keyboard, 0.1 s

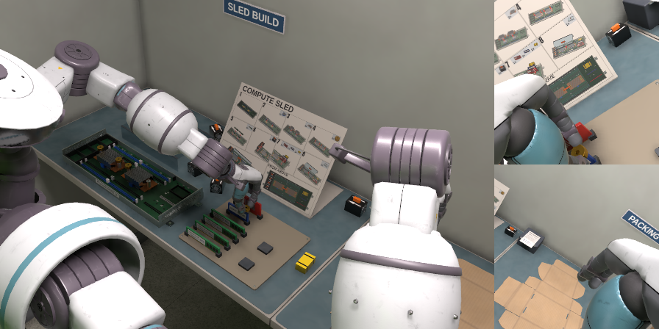R 267 602 614, 0 100 0, 67 0 75, 119, tips 21 -14 152, 30 130 154, 6 130 155. L 23 1049 1184, 0 100 0, -66 0 -75, 6, tips 21 -40 154, 23 -77 155, 9 -55 80. Base. Camera 1133, 1 60 80, 100 -2 0

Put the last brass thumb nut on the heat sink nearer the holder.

L> a21 r2 w9 x6
